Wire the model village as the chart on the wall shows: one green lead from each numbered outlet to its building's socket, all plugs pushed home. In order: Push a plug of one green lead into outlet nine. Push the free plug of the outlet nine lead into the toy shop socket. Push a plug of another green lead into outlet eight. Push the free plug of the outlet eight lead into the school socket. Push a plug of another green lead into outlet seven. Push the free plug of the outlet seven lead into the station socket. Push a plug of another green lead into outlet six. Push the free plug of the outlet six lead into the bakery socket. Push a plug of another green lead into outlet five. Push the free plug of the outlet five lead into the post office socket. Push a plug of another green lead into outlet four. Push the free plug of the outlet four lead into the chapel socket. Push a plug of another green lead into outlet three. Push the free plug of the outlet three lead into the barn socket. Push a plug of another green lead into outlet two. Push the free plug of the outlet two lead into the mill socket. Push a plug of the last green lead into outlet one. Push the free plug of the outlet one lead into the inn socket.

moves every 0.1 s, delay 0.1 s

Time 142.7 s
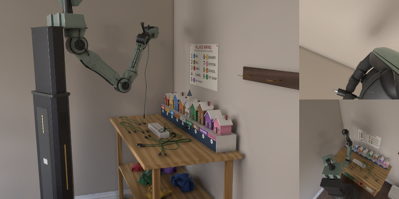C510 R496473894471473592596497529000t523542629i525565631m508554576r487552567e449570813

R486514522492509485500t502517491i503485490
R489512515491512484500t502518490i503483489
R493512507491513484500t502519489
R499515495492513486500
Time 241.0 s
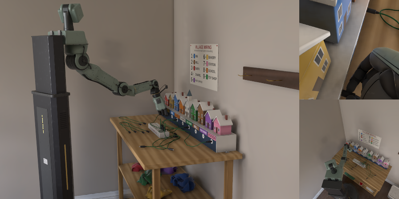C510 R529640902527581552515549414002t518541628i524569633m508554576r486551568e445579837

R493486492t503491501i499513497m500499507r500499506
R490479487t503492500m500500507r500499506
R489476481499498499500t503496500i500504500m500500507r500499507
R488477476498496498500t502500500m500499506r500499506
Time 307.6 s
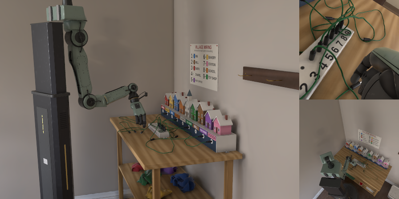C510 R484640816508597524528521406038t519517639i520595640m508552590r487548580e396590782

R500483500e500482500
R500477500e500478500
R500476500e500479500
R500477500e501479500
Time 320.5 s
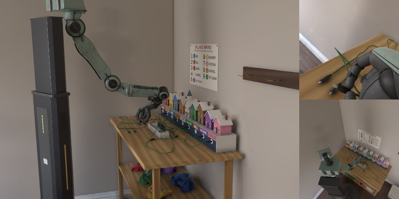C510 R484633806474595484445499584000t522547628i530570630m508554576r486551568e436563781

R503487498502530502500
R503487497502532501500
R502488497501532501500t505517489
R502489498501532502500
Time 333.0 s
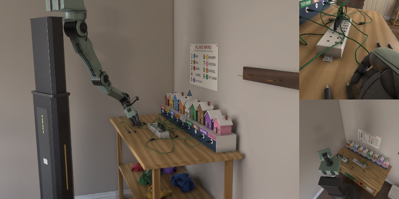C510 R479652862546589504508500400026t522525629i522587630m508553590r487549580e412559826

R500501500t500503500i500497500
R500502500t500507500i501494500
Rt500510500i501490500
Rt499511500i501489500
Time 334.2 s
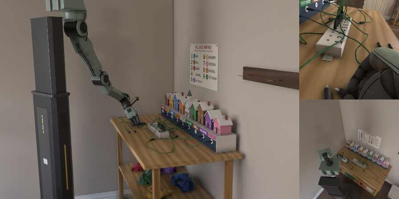C510 R479653862546589504508500400001t523540626i526566626m508553585r487549575e412559826

Rt500506498i500494499m500500496r500500497
Rt500501499i497498500m500500496r500501497
Rt500499500i498499500m500500496r500501497
Rr500501497
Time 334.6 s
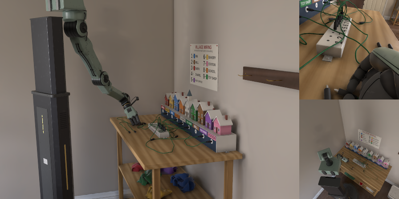C510 R479653862546589504508500400000t523540626i525566628m508553580r487550571e412559826

Rt500503500i501495500m500500497r500501497
R500501500t501509498i502491497m500501499
R500502500t502515494i503486493r500501500
Rt502517492i503484490m500501499r500501500
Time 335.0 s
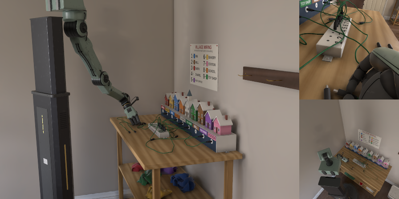C510 R479652862546589504508500400000t523540627i525565630m508553578r486551569e412559826

Rt502519491i504482489r500501499
Ri504482489
Rm500500499
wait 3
R500500500
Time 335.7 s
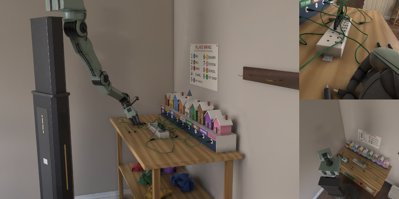C510 R479652862546589504508500400000t523541628i525565630m508554576r486552568e412559826

R501495499500499500500
R504485497498498501500
R506476493494495503500t502515493i504485490m500500499r500500499
R511475489487489506500t501511495i502488492
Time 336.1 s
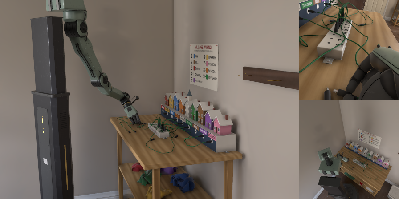C510 R480648861545589503511498401000t523541628i525565631m508554576r486552568e410562821

R516480487481483509500t501513494i503486491
R517484487478481511500t502515493i502484489
R517486487477481512500t503517491i498484488
R515488488477480511500t504519490i502482487
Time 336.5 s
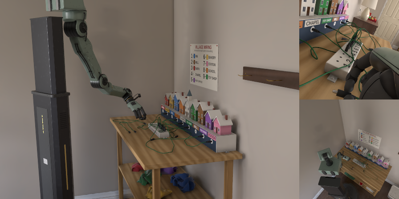C510 R486640855531594487537475411000t522541629i526565631m508554575r486552567e412562820

R513489489477480511500
R513490489477480511500
R513491489478480511500m500500501
R513492489478480511500
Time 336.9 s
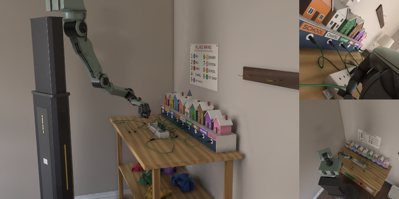C510 R491635848522590462567458439000t522540629i525565631m508554575r486552567e413563818

R512493489477480511500
R512493489477480511500
R512493488478480511500
R512494487478480511500
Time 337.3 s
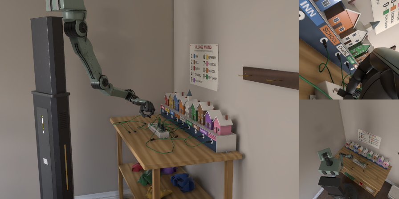C510 R497631843521577439588459478000t522540629i525565631m508554576r486552567e411565814

R512495486478480512500
R512495485478480512500
R513496483478480511500
R515499479478480511500
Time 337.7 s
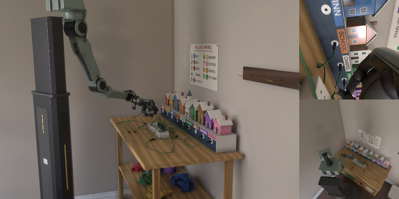C510 R503627835529558424595476518000t522540629i525565631m508554576r486552567e408569805

R516503475480482510500
R514511474487488506500
R512516475495495502500
R508513483
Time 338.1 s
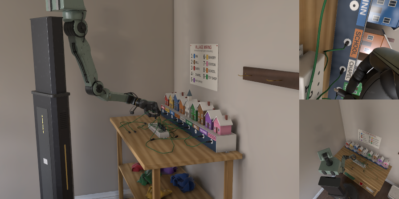C510 R510629824540543419591496542000t522540629i525565631m508554576r486552567e406572797

R504507492
R501502497t504517491i504483488
Rt503513494i503487491m500501499
Rt503509496i502491494m500501498r500501499
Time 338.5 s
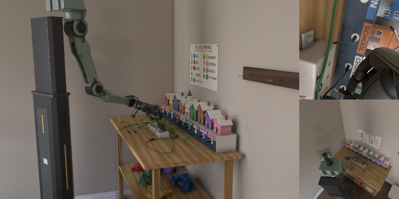C510 R511632821540543419591495542000t523540629i525564631m508554576r486552567e406572796

Rt502508496m500500499r500501500
hold
R501500500499500501500r500500501
R502501502497500502500
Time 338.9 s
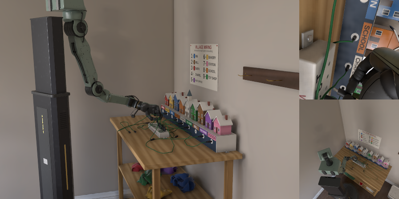C510 R511632821540543419591496542000t523540629i526564631m508554575r486553567e406572796

R502502503494500503500
R502506504490500504500
R502509503489500505500
R501508502t502509496i502490493m500500501
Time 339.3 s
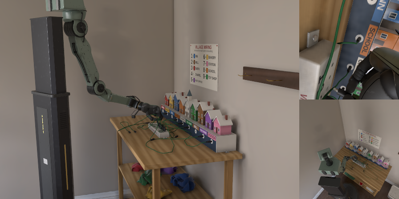C510 R512634822538535414591505542000t523540629i526564631m508554575r486552567e411569802

R500505500499500501500t502511495i502488492r500499500
R498502498i501489492
R496500496t501508496i499491493
R492500493i501491494
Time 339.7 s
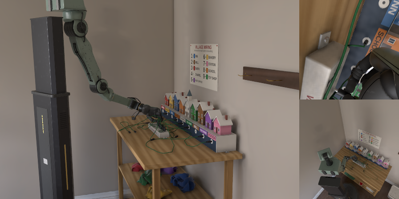C510 R512636821537533413591508542000t524540629i525564630m508554576r486552567e411569802

R489500490
R487500488
R488500489
R491500492
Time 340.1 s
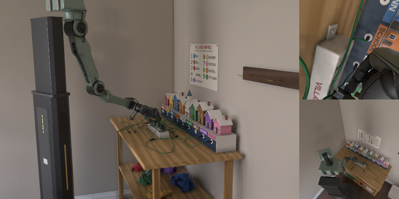C510 R507635817537533413590508542000t524540629i525564630m508554576r486552567e405572796

R494499495
R497496498
R500492500
R504488503
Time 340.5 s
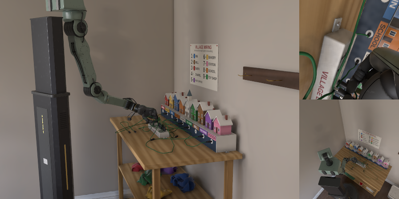C510 R505634815537533413590508542000t524540629i525564630m508554576r486552567e403573794

R508486506
R512491511
R514498514
R512502511
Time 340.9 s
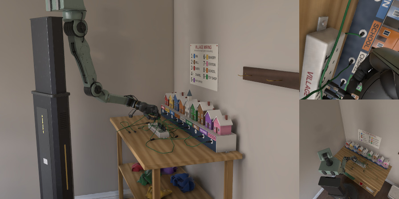C510 R509630819537533413591508542000t524540629i525564630m508554576r486552567e407572798

R507502506
R503500502
hold
hold
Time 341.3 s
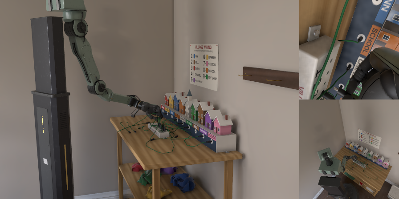C510 R512630821537533413591508542000t524540629i525564630m508554576r486552567e409570800

hold
hold
R500503500498500500500
R500506500497500500500
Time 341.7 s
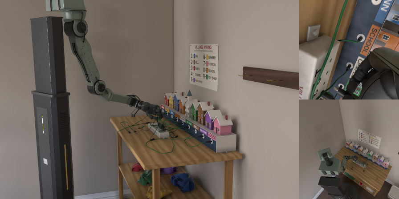C510 R512630821537533413591508542000t524540629i525564630m508554576r486552567e410570801

R501509501497500500500
R501510501498500500500
R500508500
R500504500
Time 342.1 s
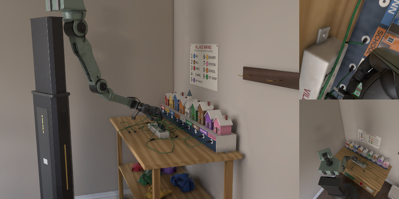C510 R512634821537529412591510541000t524540629i525564630m508554576r486552567e412569804

R500504500500500501500
R500504500
R500504500
R499505500
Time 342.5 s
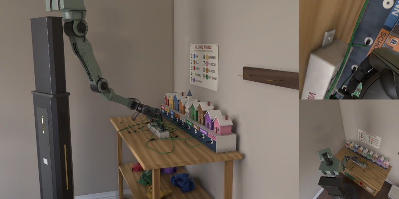C510 R512636821537529412590511541001t524539629i525564630m508554576r486552567e413568805

Rt501511495i502490493
Rt502513495i503488492
Rt502515493i503486490
Rt502517492i503485489
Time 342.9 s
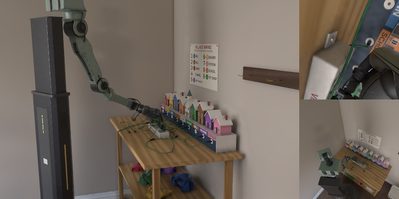C510 R512636821537529412590511541000t523540629i525564630m508554576r486552567e414568805

Rt503520490i504482487
hold
R499503499
R498505499
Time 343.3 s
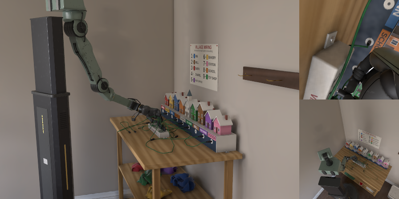C510 R512636821537529412590510541000t523540629i525564630m508554576r486552567e414568805

R498507499
R498509498
R498511498
R498512498
